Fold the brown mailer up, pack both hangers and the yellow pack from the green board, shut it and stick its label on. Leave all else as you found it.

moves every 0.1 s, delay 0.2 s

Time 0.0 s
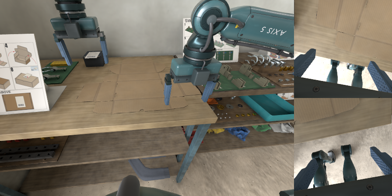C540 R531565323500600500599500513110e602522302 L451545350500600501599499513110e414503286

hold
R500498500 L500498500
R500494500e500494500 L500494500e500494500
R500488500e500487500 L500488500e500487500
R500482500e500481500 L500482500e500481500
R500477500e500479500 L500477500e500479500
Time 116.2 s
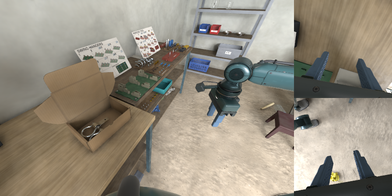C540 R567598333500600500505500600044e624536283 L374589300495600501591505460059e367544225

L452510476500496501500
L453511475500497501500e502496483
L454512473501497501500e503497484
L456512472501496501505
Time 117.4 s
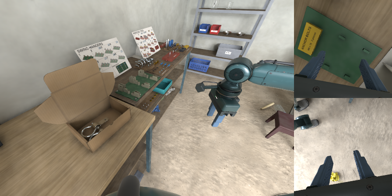C540 R567598333500600500505500600044e624536283 L317602264491600502596510475072e370537206

L462513465500496501500
L464512467500496501500
L477507479
L492503493500500501503
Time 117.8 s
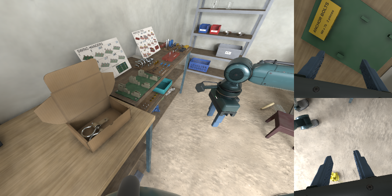C540 R567598333500600500505500600044e623536283 L299608247489599502597511481075e369539210

hold
hold
hold
hold
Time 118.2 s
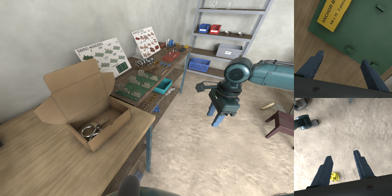C540 R567598333500600500505500600044e623536283 L293610241488599502598512482078e368541214

B497501498
B490506490
B478513479
B466520468
B458526459
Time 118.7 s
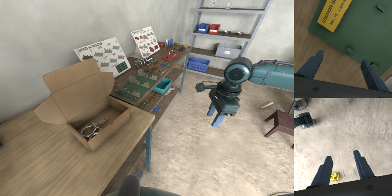C540 R567598333500600500505500600044e623536282 L293610241488599502598512482078e368541213

B451530453
B447533448
L499500499 B446534448
B448533449
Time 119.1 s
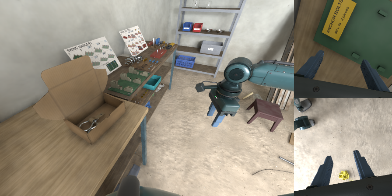C540 R567598333500600500505500600044e623536282 L293610241488599502598512482078e368541213

B452530452
B459526459
B467520468
B477513478
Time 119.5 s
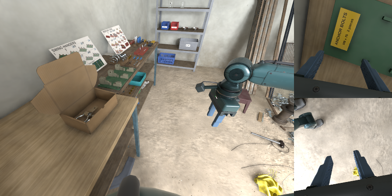C540 R567598333500600500505500600044e624536283 L293610241488599502598512482078e368541214

B489506489
hold
hold
hold
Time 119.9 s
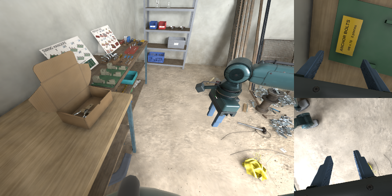C539 R567598333500600501505499600044e624536283 L293610242488599502598512482078e368541214

hold
hold
hold
L501512506
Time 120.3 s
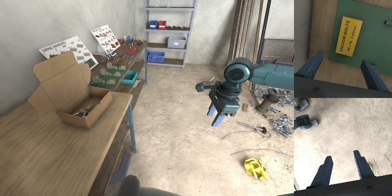C540 R567598333500600500505500600044e623536283 L293610241488599502598512482078e368541214

L502525512
L502531515
L501530514
L501530510
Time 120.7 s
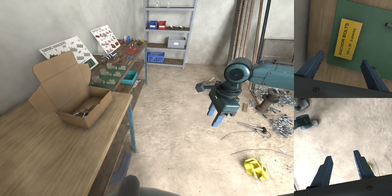C540 R567598333500600500505500600044e623536283 L293615244488599502598512482078e367543216

L501530506
L501525502
L500517500
L500508499
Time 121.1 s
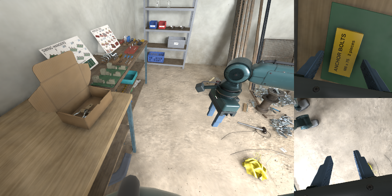C540 R567598333500600500505500600044e623536283 L293628248488599502598512482078e367548224

hold
hold
L500500500500500500486
hold
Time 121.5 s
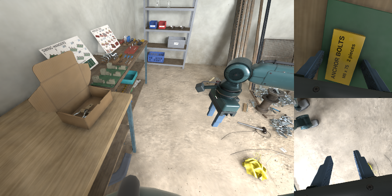C540 R567598333500600500505500600044e623536283 L293633248488599502598513482078e367551227

hold
hold
L500500501500500500483
hold
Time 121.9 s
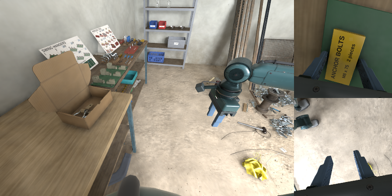C540 R567598333500600500505500600044e623536283 L293633248488599502598513482064e367551227

hold
L500500500
L500500500500500500492
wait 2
L500483500
L502467502
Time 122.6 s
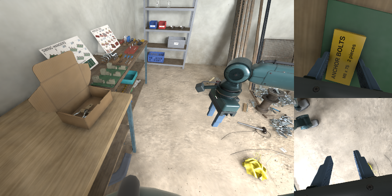C540 R567598333500600500505500600044e623536283 L293633248487599502598513482055e367551227

L515464511500499499500
L530472522
L538475528500498499500
L539475529
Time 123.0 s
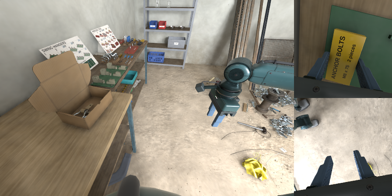C540 R567598333500600500505500600044e623536283 L296623250488599502598512483055e367545220

L540476529500498499500
L540477530500498499500
L541479530500498499500
L542481532500498498500
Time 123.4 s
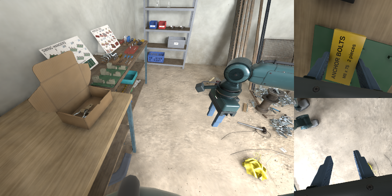C540 R567598333500600500505500600044e623536283 L312612263489599501598512485055e369539210

L541484531500498498500
L542486532500498498500
L543487532500498499500
L542488532500498499500
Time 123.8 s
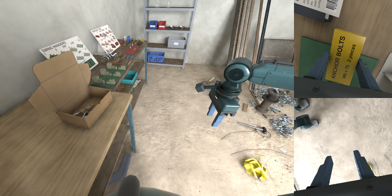C540 R567598333500600500505500600044e623536283 L330604276490599501599510488055e369538209

L543489532500498499500
L543490532500498499500
L544492530500498499500
L546493527500498499500
